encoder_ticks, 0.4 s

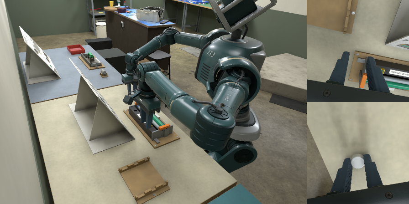R joints 88 34 -106 87 -91 74 103, 503 -171 22, -1 -1 -100, 76 65 -1, 22. L joints 105 74 -98 129 -82 93 -85, 340 289 165, 0 -1 -100, 64 -77 0, 31. Torso joints 356. Base. Camera 239 926 657, 10 -84 -53, -99 -15 5
3053,2436,843,3039,1016,2888,3220,22,3244,2894,937,3516,1112,3101,1076,31,356,0,0,2048

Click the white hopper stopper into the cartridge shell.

3095,2427,866,3068,1044,2936,3249,0,3244,2895,937,3515,1111,3101,1076,31,356,0,0,2048
